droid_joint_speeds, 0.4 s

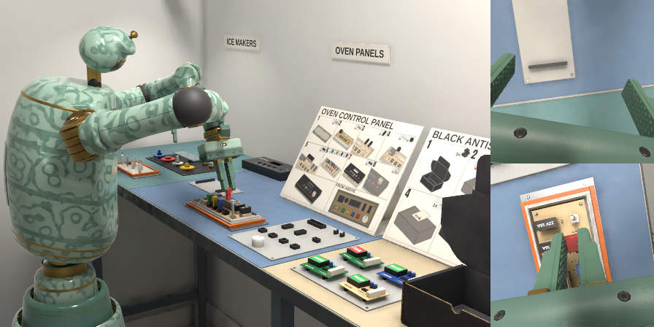R joints 125 37 -107 122 -131 122 106, 458 -209 98, 16 -37 -91, -92 -38 0, 13. L joints 98 65 -63 128 -102 103 -52, 405 192 152, 3 -41 -91, -100 -7 0, 110. Torso joints 228. Base. Camera 228 -1875 556, 16 96 -23, 99 -16 0

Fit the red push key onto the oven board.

[-0.12, -0.06, -0.01, 0.03, -0.07, -0.04, 0.15, 0.94, 0.00, 0.01, 0.00, 0.00, 0.00, 0.00, 0.00, 0.00, 0.000, 0.000, 0.000, 0.000]
